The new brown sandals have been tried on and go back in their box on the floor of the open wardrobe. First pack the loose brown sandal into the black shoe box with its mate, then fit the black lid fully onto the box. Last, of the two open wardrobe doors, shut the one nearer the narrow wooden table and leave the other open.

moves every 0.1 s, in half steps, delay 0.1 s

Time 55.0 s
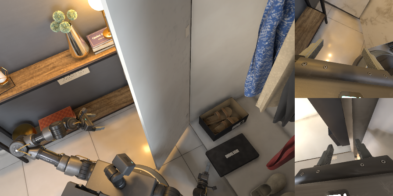C556 R555953398539500592500600500062e547918288 L380846440555573540560498420110e284807388

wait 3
R501498501
hold
R501498501
hold
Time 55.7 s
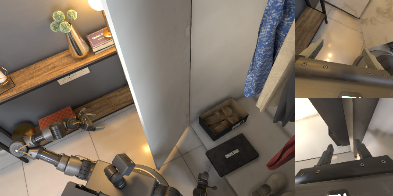C556 R556953398539500592500600500062e547918288 L380846440555573540560498420110e284807388

hold
R519500506
R537500513
R547500514
R541500511
R526500507
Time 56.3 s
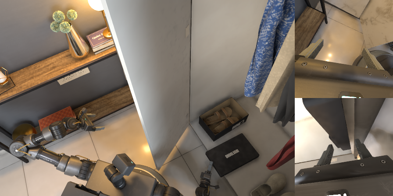C556 R562953400539500592500600500062e550916290 L380846440555573540560498420110e284807388

hold
hold
R500500500500502500497
hold
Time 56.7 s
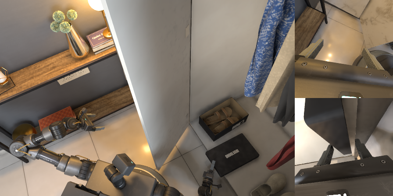C556 R564953401539500592500600500062e550916290 L380846440555573540560498420110e284807388

R500500500500500500497
R500498500500500500497
hold
R500500500500500500497
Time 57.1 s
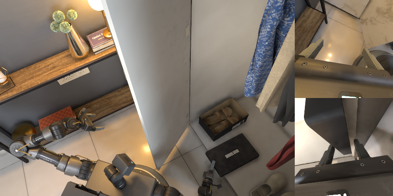C556 R564953401540500592500600500056e550916290 L380846440555573540560498420110e284807388

hold
R500500500500500500497
hold
R500500500500500500497
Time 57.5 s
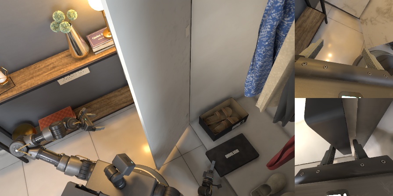C556 R564953401539500592500600500050e550916290 L380846440555573540560498420110e284807388

hold
R500500500500500500497
hold
R500500500500500500497
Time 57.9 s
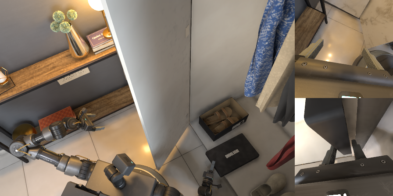C556 R564953401539500592500600500044e550916290 L380846440555573540560498420110e284807388

hold
R500500500500500500497
hold
R500500500500500500497
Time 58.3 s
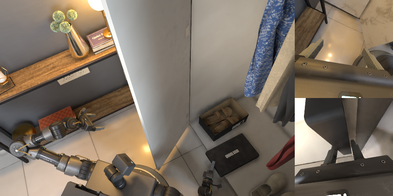C556 R564953401539500592500600500038e550916290 L380846440555573540560498420110e284807388

hold
R500502500500500500497
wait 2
R500496500
R501470501
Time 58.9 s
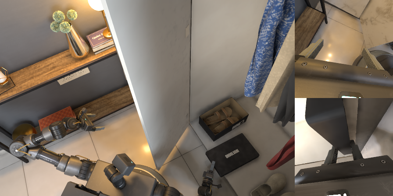C556 R564953401539500592500600500035e550916290 L380846440555573540560498420110e284807388

R506438503e535460494
R517410508
R529398513
R538390518
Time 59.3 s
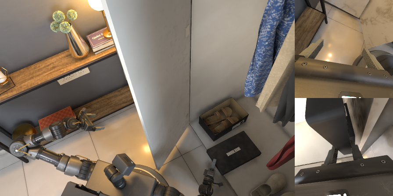C556 R567938402540500592500600500035e558906290 L380846440555573540560498420110e284807388

R539392523
R535398535
R526408554500498500500
R507436578500496500500
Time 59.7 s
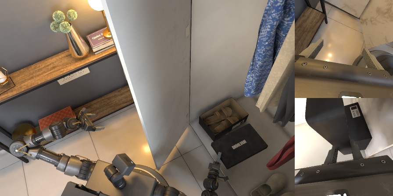C556 R574919409539501592500600499035e567894292 L380846440555573540560498420110e284807387

R491464598499496499500
R476492609497496500500
R472500613497496500500
R469502613497494500500e481554591
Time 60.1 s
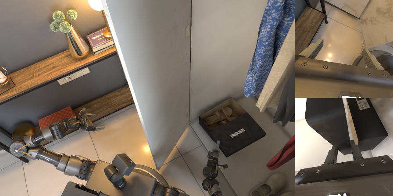C556 R571915429537502593499600498035e565903305 L380846440555573540560498420110e284807387

R469504613497494500500
R469504613497494500500
R468506614496496502500
R470504609494496500500
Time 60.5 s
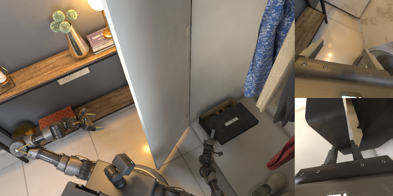C556 R565915450534504594499600496035e561911324 L380846440555573540560498420110e284807387

R470504603
R475504583497496500500
R480504563
R490502534
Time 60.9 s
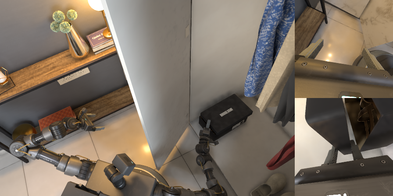C556 R561915467532506595499600494035e556915339 L380846440555573540560498420110e284807387

R495504514
hold
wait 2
R500500500
hold
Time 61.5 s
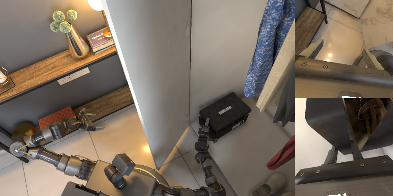C556 R560916469532506595499600494035e555915341 L380846440555573540560498420110e284807388

R500500500
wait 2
R500506500497500500500
R500514500496500502500
R500518500
R501518499497500503500
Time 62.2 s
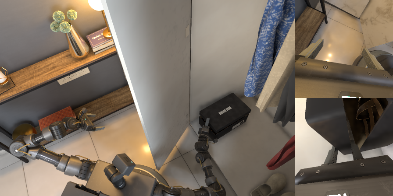C556 R560918469532508594498600492035e555915341 L380846440555573540560498420110e284807388

R501512496
R502504491
R501502493501500501500
R501500496504500504500
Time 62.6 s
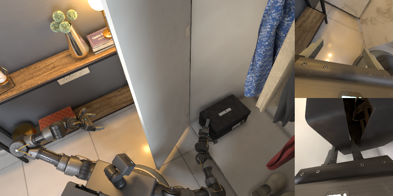C556 R561920467532510594496600491035e555916340 L380846440555573540560498420110e284807388

R500500500506500505500
R499500499505500507500
R494500497504500504500
R490500496503500503500
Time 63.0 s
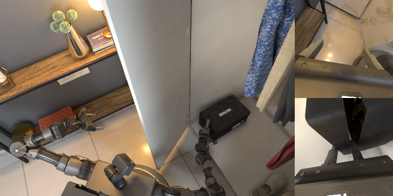C556 R560920467531508595492600494035e554916339 L380846440555573540560498420110e284807388

R490500496
R496500499500500500508
R497500500500500500500
hold
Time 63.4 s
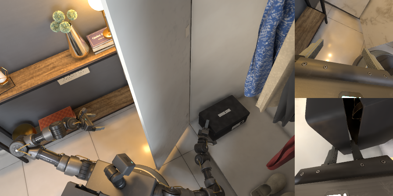C556 R559920467531508595492600495041e554917339 L380846440555573540560498420110e284807388

hold
R497500497
R480500487
R459500476
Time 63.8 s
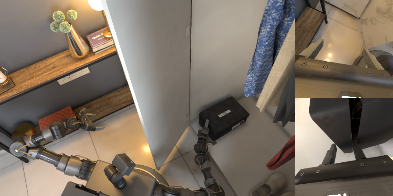C556 R558920466532508595492600495044e553918338 L380846440555573540560498420110e284807388

R451500471
R457496473499500501497e495510487
R477472478493500499500e515488492
R497448486484500496500
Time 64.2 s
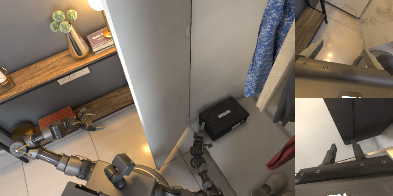C556 R550919461531509594491599493041e553919336 L380846440555573540560498420110e284807387

R530438503476498497497
R558450523472498501500
R584474539470500505497
R591494549471500508500
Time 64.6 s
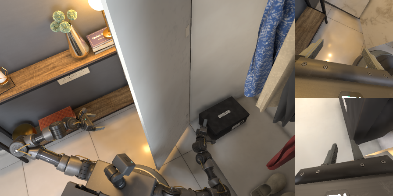C556 R559909464531525592492597477035e563906340 L380846440555573540560498420110e284807387

R595508553472500510497
R596512556473498508500
R593518556475498509497
R591520554476500508500
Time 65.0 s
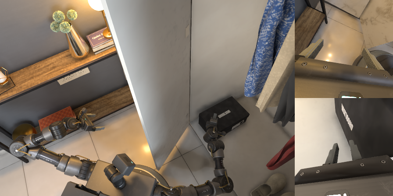C556 R577911475529542586487591461029e565897352 L380846440555573540560498420110e284807387

R587522553476500508497
R583522549478500507500
R567516540482500505497
R549512529486500503500
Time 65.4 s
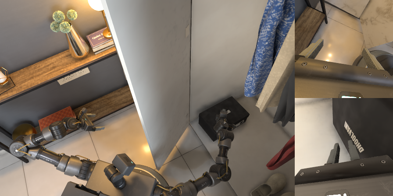C556 R593915484526555579482584448023e562887367 L380846440555573540560498420110e284807387

R528508517493500502497
hold
R501502501499500499497
hold
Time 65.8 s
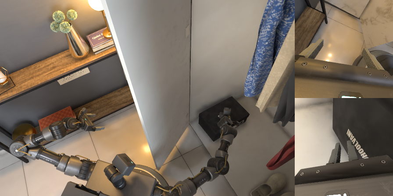C556 R597916486526558578481582446017e561883372 L380846440555573540560498420110e284807387

R500498500500500500497
R500500500
R500500500500500500497
hold
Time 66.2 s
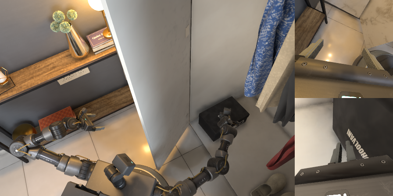C556 R597916486526558578481582445011e561883372 L380846440555573540560498420110e284807387

R500500500500500500497
hold
R500504500500500500495
R497522497
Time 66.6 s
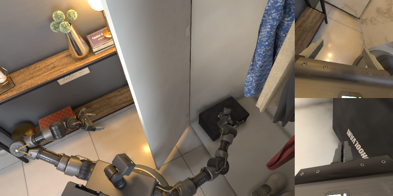C556 R597916486526558578481582445000e561883372 L380846440555573540560498420110e284807387

R491538495
R477534487
R464516480
R458500475
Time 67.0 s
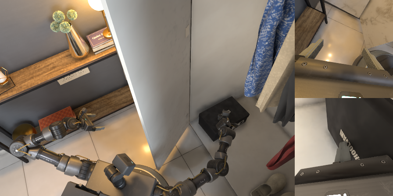C556 R593922484526558577482582445000e561888369 L380846440555573540560498420110e284807387

R458500475
R457500476
R462502479
R475500485
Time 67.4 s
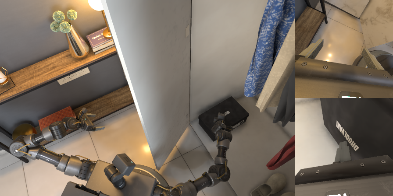C556 R585921479526558577482582445000e562892363 L380846440555573540560498420110e284807387

hold
hold
hold
R516504509
R529510519
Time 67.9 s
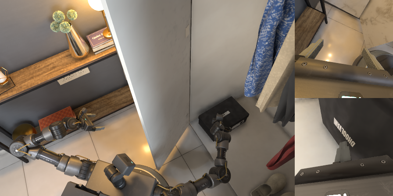C556 R584922479526558577482582445000e562892362 L380846440555573540560498420110e284807387

R536512523
R529512519
R519518509
R507528504
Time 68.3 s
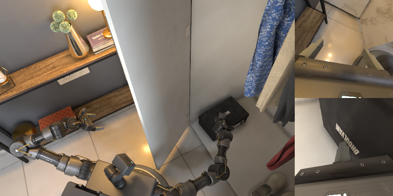C556 R590924482526558577481582445000e561891366 L380846440555573540560498420110e284807387

R500536500
R500538500
R499540499
R500534500
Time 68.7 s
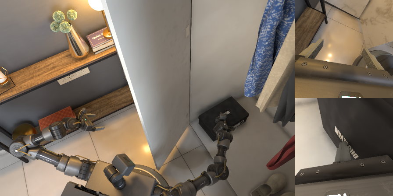C556 R590926483526556579482583447000e560892366 L380846440555573540560498420110e284807388

R500520500
R500502500
R500490500
R497482497497500500500
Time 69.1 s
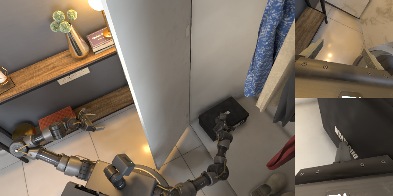C556 R590926483526557578482582446000e561891366 L380846440555573540560498420110e284807387

R484478491
R472480483
R467488480
R470492483
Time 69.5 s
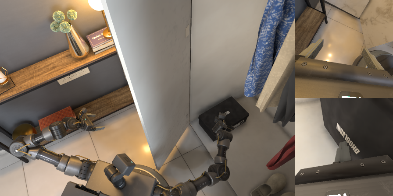C556 R587922481526557578482582446000e562892363 L380846440555573540560498420110e284807387

R480496489
hold
hold
hold
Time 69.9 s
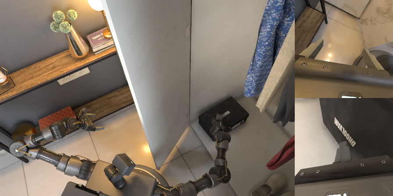C556 R584921479526557578482582446000e562893362 L380846440555573540560498420110e284807387

R474484484 L489518515502504491478
R448468465500500500510 L480540528504510481460
R436460446499498499509 L480562536503512473460
R445464436497496500500 L491568536502512472460
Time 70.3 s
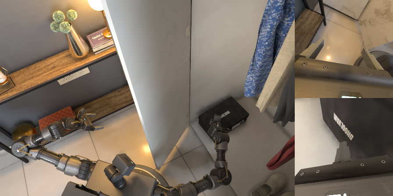C556 R576917473526557578482582446002e564894357 L377852444564567538556494417093e278826393

R466476419493492502523 L510572531502514472460
R496490401490486502500 L535574524500520470465
R522504384486482501533 L561570516500524470460
R538512377486480501500 L584558507499528472472e530592538
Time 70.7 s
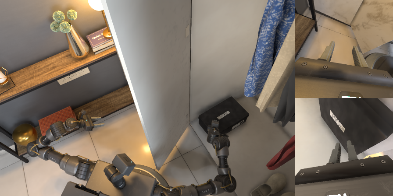C556 R574914455520562576486579440034e571891344 L383866449580552529543484411036e280862406

R542512378485478502524 L599540499500530476464e539574549
R548514381485478502500 L610524493502532477500
R553512383483478501519 L618510487502534480500
R556514386484480499500 L621500478502534483500
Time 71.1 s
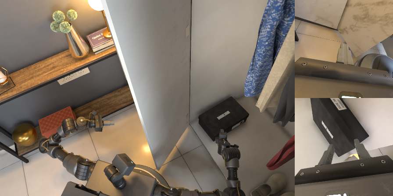C556 R582916433510569572495572431071e577882323 L403872448591539511520480404000e291877419

R564512387484480499518 L619492474504534487500
R571512391485480502500 L618488470505534491500
R574512397485478502515 L615486470505534494500
R573514401485480502500 L615484467506534497500
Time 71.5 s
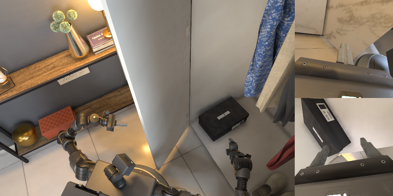C556 R595919412500576565504565424103e579869308 L426870443594533491497482402000e314886437

R566512411487482499508 L612484464507532501500
R554510427489486500500 L610484463509532505500
R536506449492490500500 L610484466510530510500
R517502475 L611488472512530514500e630432557
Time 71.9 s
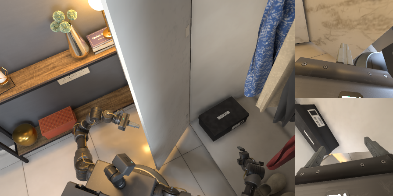C556 R606921398494581559512559420110e580863303 L447868436589536472476486404000e340883450

L607488479512526519500e619414548
L599490488512522522500e606392538
L586488495512516522500e597400525
L565490503511510518500e574414514
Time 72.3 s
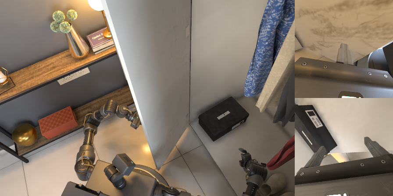C556 R606921397494581558512559420110e580863303 L467866433578550462462490408000e362865458

R500500500 L541492505508504512500e546436507
L519496506
L506496503501500501500
hold
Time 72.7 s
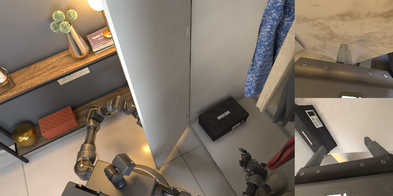C556 R606921397494581558512559420110e580863303 L472865434574556462461490409000e368857459

hold
L521500486500498500500
L544500470499498499500
L563500458499496499500
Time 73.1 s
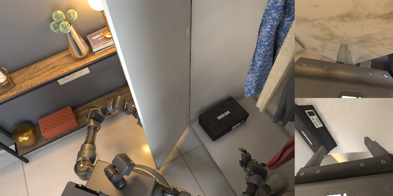C556 R606921397494581558512559420110e580863303 L476865431574555463461490408000e371857459

L566500455498496496500
L573498453498492493500
L583500449495490490500
L591500448494488489500
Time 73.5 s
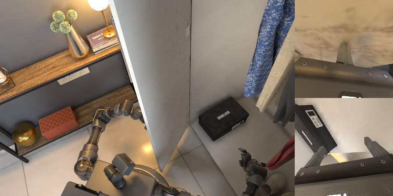C556 R606921397494581558512559420110e580863303 L490865423578552466465490407000e383858457

R500500500 L593500453495488487500
L596500458495486487500
L598500465495486487500
R500498500 L602500472495486487500
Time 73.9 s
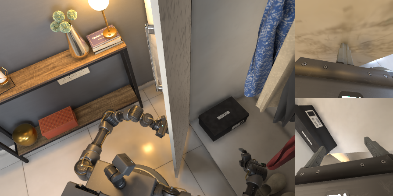C556 R606921397494581558512559420110e580863303 L508864415585545471473489404000e398862452

L604500479497486486500
L603500486497486486500
L599500493497486486500
L593500502498486487500
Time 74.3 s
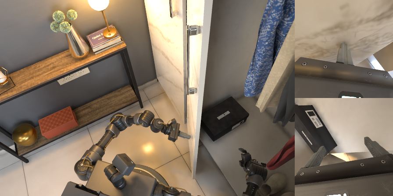C556 R607921396494581558512559420110e580863303 L527864412590537478481489403000e411865446

L589500506498486487500
L578500510498488490500
L567500513498490490500
L557500515500492492500
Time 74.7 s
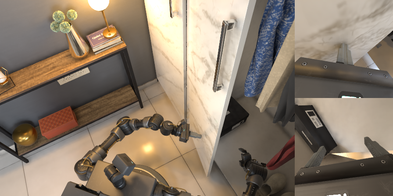C556 R607921397494581558512559420110e580863303 L542864413594531484487489401000e421866439

L552500515498492493500
L544500514498492493500
L539500514500494494500
L526500507501496496500
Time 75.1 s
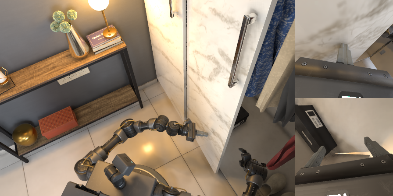C556 R607921397494581558512559420110e580863303 L551865416596526489491489401000e426867434

L509498502500498497510
L480498489499498499506
L454500479499498499540e472530518
L431500466500500500540e457538526
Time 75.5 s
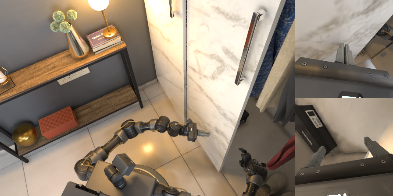C556 R607921397494581558512559420110e580863303 L549864415596525490493488401002e425869435

L418500462500500500540
L415498459500500500540
L424500462500500500540
L439500468500500500540
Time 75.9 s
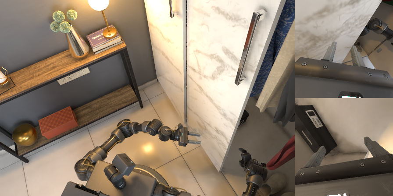C556 R607921397494581558512559420110e580863303 L534865407596525490493489401050e416875440

L454500476500502500540
L474500487500502500540
L488500495500500500531
hold
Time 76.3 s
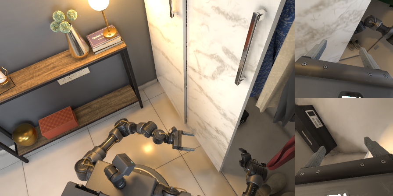C556 R607921397494581558512559420110e580863303 L528864404596525490493489401108e413876442

hold
hold
hold
hold
